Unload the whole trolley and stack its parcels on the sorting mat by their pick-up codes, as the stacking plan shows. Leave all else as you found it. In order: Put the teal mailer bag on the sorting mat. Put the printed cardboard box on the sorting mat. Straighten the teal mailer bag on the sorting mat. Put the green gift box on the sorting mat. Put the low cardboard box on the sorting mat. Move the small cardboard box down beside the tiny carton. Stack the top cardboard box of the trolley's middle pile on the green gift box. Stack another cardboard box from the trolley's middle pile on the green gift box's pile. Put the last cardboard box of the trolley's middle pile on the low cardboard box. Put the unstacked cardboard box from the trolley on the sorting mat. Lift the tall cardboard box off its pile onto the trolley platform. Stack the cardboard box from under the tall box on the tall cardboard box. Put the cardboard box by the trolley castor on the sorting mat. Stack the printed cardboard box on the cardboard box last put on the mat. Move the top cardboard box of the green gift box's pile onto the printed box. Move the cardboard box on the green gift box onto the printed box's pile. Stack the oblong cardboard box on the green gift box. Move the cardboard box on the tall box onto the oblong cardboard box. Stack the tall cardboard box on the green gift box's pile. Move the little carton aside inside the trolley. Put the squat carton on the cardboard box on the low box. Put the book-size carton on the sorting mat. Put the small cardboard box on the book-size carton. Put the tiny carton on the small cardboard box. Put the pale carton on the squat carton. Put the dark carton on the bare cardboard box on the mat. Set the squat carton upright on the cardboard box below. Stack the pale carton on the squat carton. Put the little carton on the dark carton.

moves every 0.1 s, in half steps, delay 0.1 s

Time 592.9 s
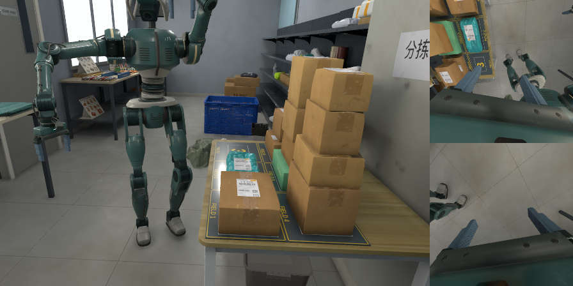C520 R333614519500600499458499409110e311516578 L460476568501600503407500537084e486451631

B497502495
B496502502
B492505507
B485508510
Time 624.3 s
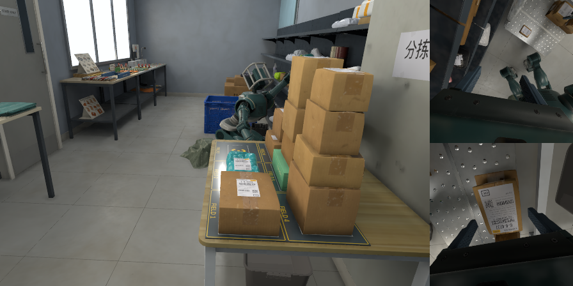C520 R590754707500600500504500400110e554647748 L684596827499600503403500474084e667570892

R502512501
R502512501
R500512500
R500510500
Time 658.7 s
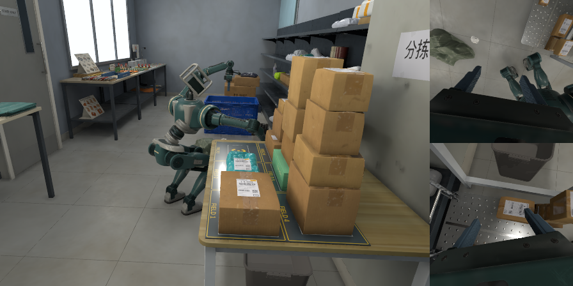C520 R604727726509580441405490472096e566635711 L528595858497600500495500400084e461570862

R459584469500528491500
R458584467500528491500
R461576470500526491500
R467566475500522491500
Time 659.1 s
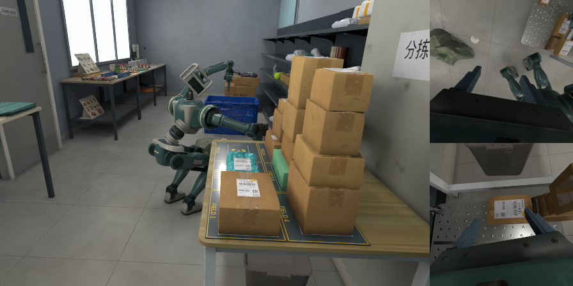C520 R596744720503580440401496490096e565641713 L528596858497600500495500400084e461570862

R477550484501516494500
R485532490502510496500
R492516494
R498504499500502500500
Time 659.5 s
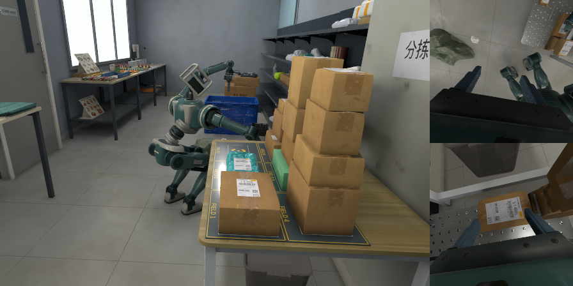C520 R591754717500580440400501501096e565648714 L528596858497600500495500400084e461570862

hold
hold
R500506487
R500512469e488510479
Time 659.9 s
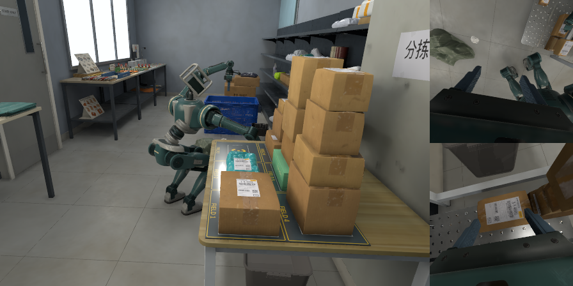C520 R591753717499580440400500502096e565648715 L528596858497600500495500400084e461570862

R499520446
R499528428500502500500
R499534415 L500500500
R499538406
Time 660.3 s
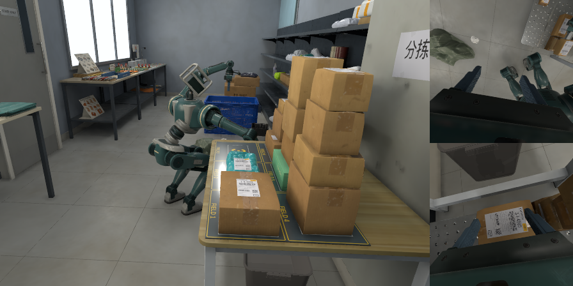C520 R590760701499579439400500502096e561651709 L528596858497600500495500400084e461570862

R500546413501502498500
R500554427
R500560449
R500560467500500500500
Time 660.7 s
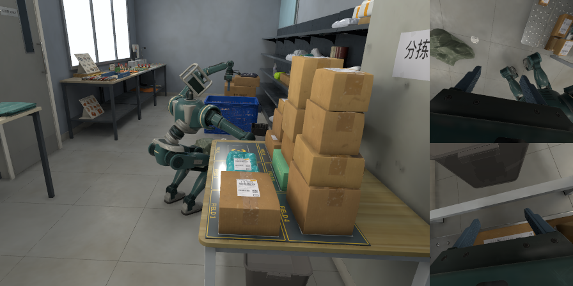C520 R590771684498580439400501503096e558660710 L528595858497600500495500400084e461570862

R501552485
R501538498
R502522514
R502508528
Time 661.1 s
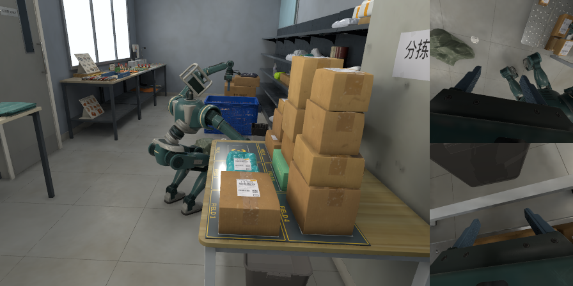C520 R590780684498580440400500503096e554670716 L528595858497600500495500400084e461570862

R503500530
R500498531
R502500543e510496520
R501500554e511498528
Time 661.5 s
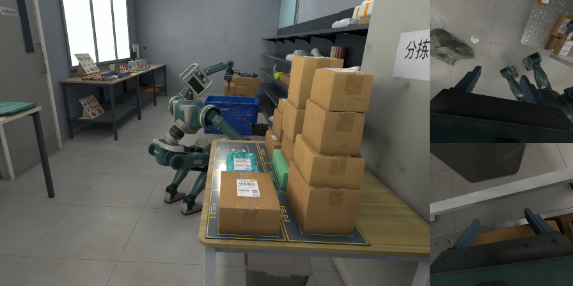C520 R590780691498579439400501503096e556670719 L528595858497600500495500400084e461570862

R503502559e509500527
R501502558e507504528
R501502558
R501502558
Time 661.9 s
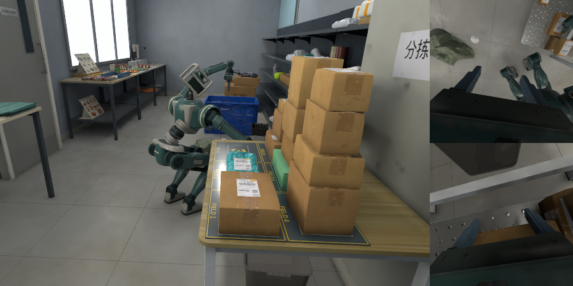C520 R591780704498580439400501503096e557670725 L528595858497600500495500400084e461570862

R503502559
R503502559
R503502559
R504502557502498501500
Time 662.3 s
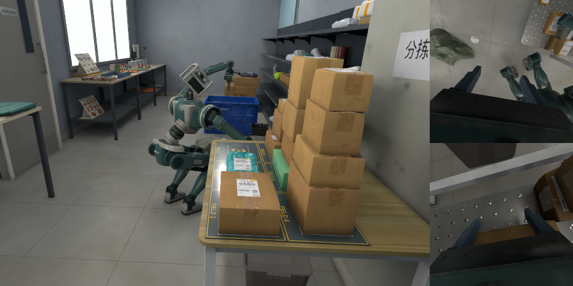C520 R591780716498580439400501503096e558671731 L528595858497600500495500400084e461570862

R510502549500488500500
R518502540500476500500
R520502536500468500500
R520502536500466500500
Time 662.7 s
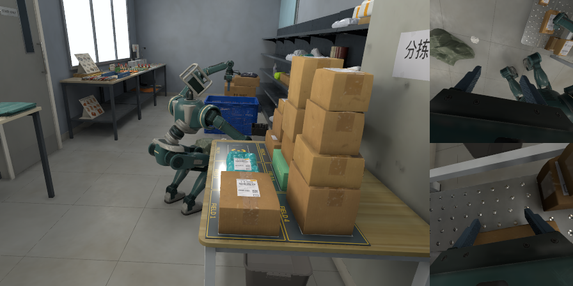C520 R595780725508580440401501488096e558672736 L528595858497600500495500400084e461570862

R518502537499464502500
R516502536501464503500
R512502539501466503500
R510502540499466502500
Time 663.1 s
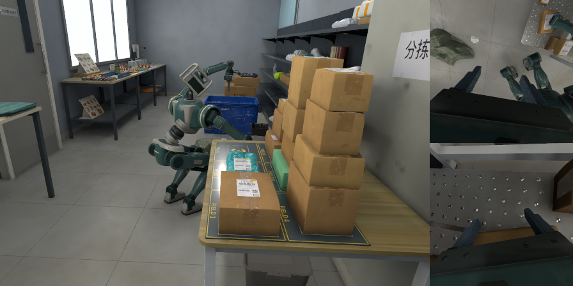C520 R598780733521580443406501466096e559671738 L528595858497600500495500400084e461570862

R507502541500464500500e500500500
R505502540500464500500e498502495
R501502538499466502500
R499502539499466502500
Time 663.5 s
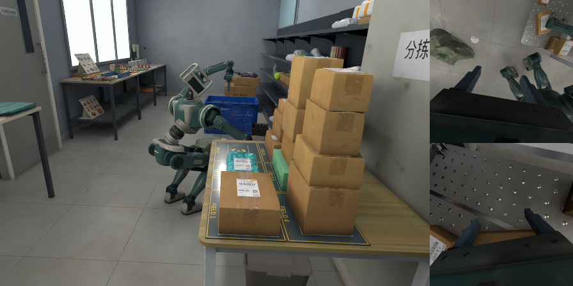C520 R600780743537579451420500440096e559670738 L528595858497600500495500400084e461570862

R496502540499466502500
R494502539499466502500e499502493
R493502532500472500500
R495502520500480500500
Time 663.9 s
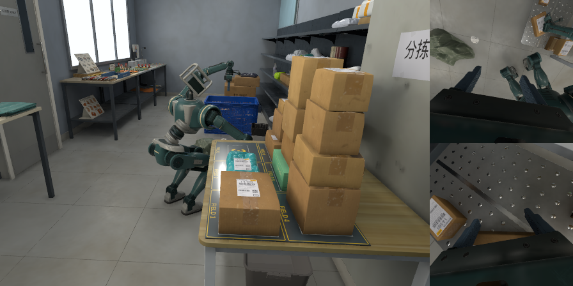C520 R599780751546579460435500424096e559670738 L528596858497600500495500400084e461570862

R508502502
R519502487499496502500
hold
R505500494
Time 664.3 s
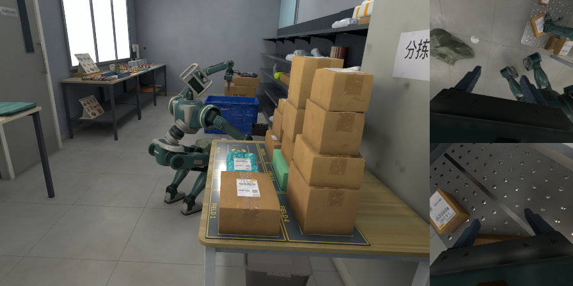C520 R601780751549580464440500420096e559670737 L528595858497600500495500400084e461570862

hold
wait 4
R498500499
hold
hold
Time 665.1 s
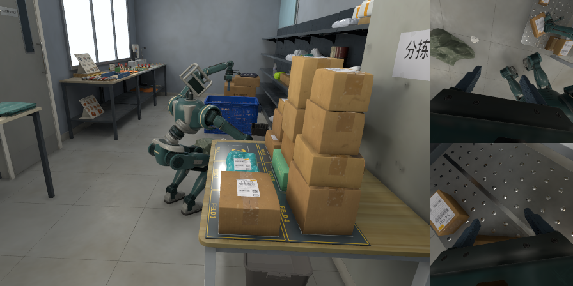C520 R601780750548580464440500420096e559670737 L528595858497600500495500400084e461570862

hold
R500486500500500500493 L500488500500500500493
R499470502 L500476500
R497452507499494502500 L498482499500502500493
R492440512497488505493e524450474 L499498502500504500493
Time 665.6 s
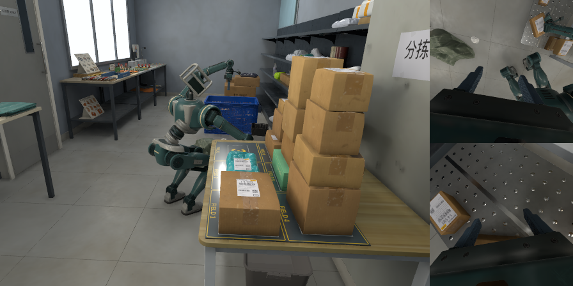C520 R601777750548580464440500420089e561668735 L528593858497600500495500400077e462570860

R486432520497480507500e524444474 L498526504503506499493
R482432529494474508493 L498554504503506499493
R480436533493468510500 L496578505503508499493
R478438536492466512493 L497592505503510499493e474512541
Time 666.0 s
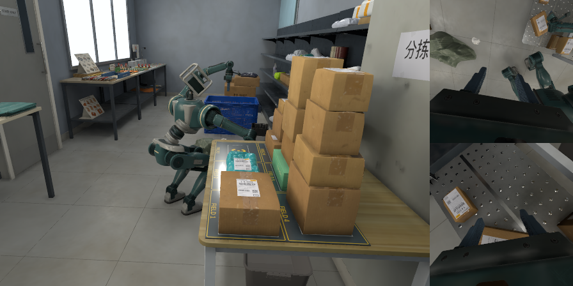C520 R598761756550581470455494411075e566654727 L528600858497600502490502400060e458571866

R476438537492466512500 L497598505503510499493e478514536
R476438537494466513494 L497598505503508499493e485520535
R476440537494466513500e502470472 L497598505501508498493e491524533
R476438537492464512500 L497598505503510499495e494524530
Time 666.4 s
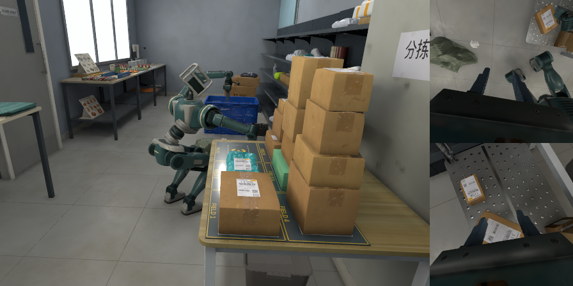C520 R593749763549584477478487403062e568647724 L527619860498600504484504401049e455574872

R476438537492464512500 L496598503503510499500e500524527
R476440537492466512500 L496598503503510499500e504526524
R475440539494466513500 L497600505503510499500e507530523
R476438537494466513500 L497598505503510499500e510530520
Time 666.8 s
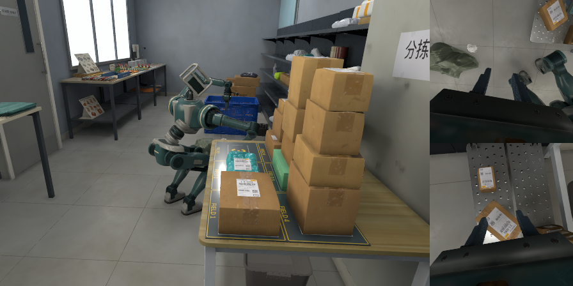C520 R587733772546588486509480402062e568638720 L526644861499600506476506403044e456581879

R476438537492466512500 L497598505503510499500e514532518
R474440536492466512500 L498596504503508499500e515532514
R477446533495468511500 L496588503501508498500e516530512
R480452528496472509500 L496578503501508498500
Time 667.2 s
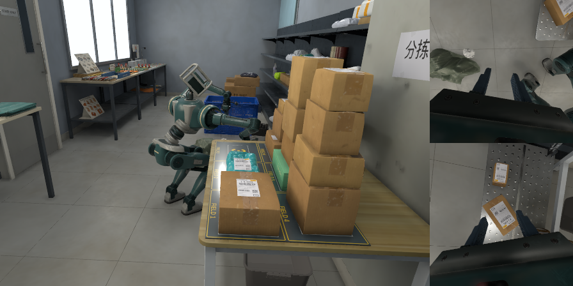C520 R582721779541591492533477408062e569633719 L526663862500600508470508405044e459586882

R486464520497480507500 L498558504501506498500
R491476514497486505500 L499538502503504499500
R495488506 L500518500
L500506500500500500500
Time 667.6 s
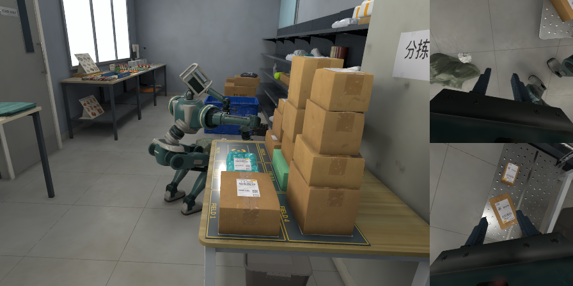C520 R579713784537593497549477416062e569628719 L525676862501600509465509407044e462592884

hold
hold
hold
B501502497
B502505491
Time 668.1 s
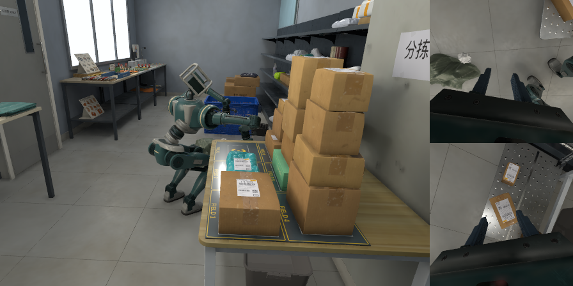C520 R579712785537593497549477416062e569628719 L526677862501600509465509407044e462592884

B505508485
B507511479
B509515473
B511519467
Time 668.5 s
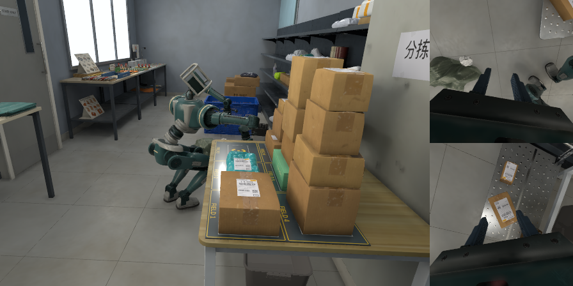C520 R578713782537593495545478413062e564628717 L529677863502600509461509409044e468592889

B513521462
B515523457
B516526453
B518529448
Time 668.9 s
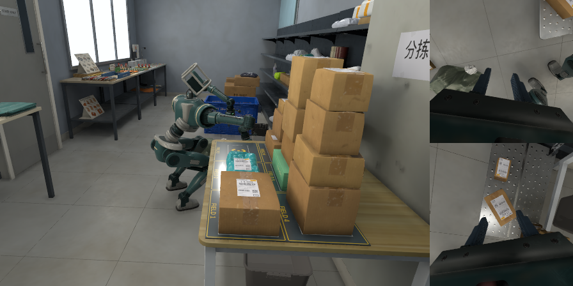C520 R577712778536593491535478409062e557628715 L537677863503600509451509413044e477592895

B519530444
B521532441
B522534438
B523535436
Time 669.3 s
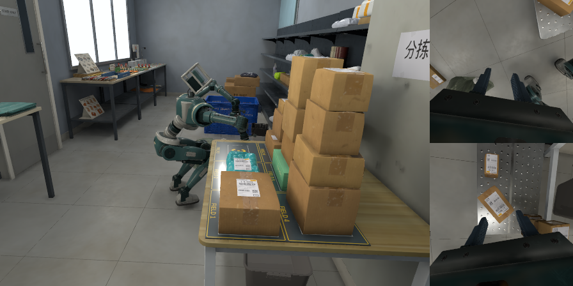C520 R574712771534593484517478404062e540628713 L550677863504600508436509424044e501592906

B523535434
B524536432
B524537432
B524537432
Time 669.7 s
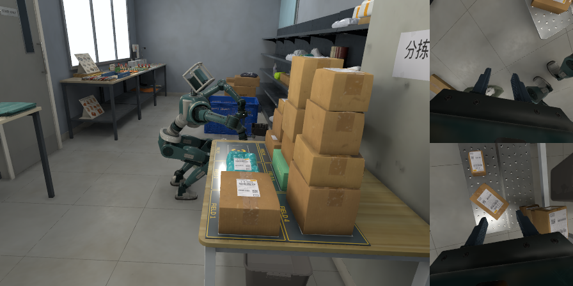C520 R569712765530593478497478403062e524628715 L565677859506600507421509439044e525592911

B524537432
B524536433
B523536434
B522535436
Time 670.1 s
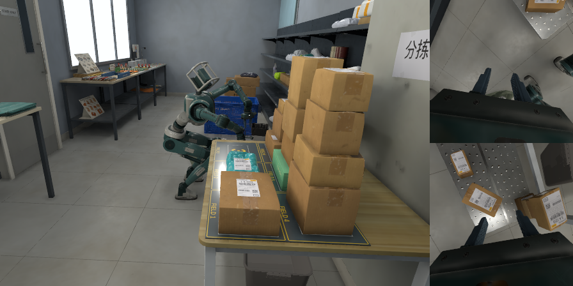C520 R563712760525593473480477405062e512628718 L576677853507600506412509454044e544592912

B521533439
B520531443
B520530445
B518527450
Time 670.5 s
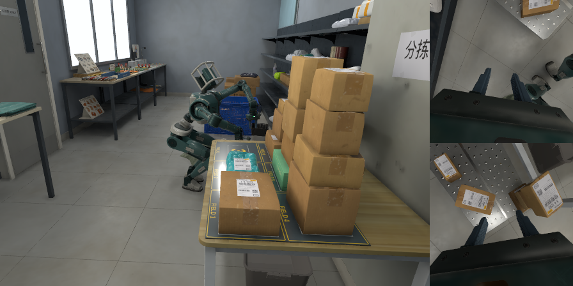C520 R556712756519593468460478411062e496628726 L588677844508600504404509474044e571592908

B516525454
B514523458
B512519465
B510516470
